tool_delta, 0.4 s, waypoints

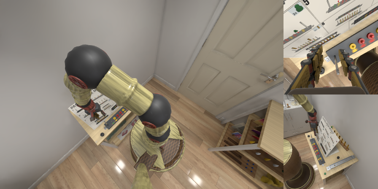R -337 820 279, 2 100 2, 95 -3 32, 39. Base. Camera 1755, 0 86 51, 100 0 0

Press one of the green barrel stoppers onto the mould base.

R475403470500500447500 B500500500
